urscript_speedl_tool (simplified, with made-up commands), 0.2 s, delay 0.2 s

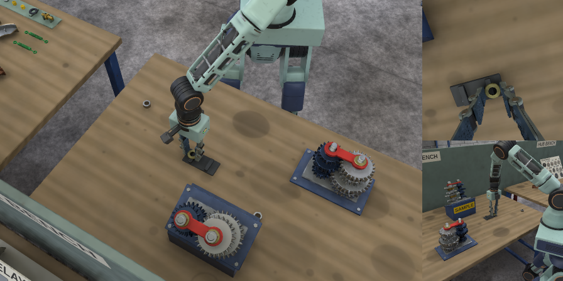R -60 1098 637, 1 100 -1, -86 1 51, 31. Base. Camera 1131, 0 85 52, 100 0 0

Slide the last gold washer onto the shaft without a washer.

speedl(in_tool([-0.021, -0.053, -0.082, 0.00, 0.00, 0.00]), a=5)
rq_move(217)
set_base([0.000, 0.000, 0.00])
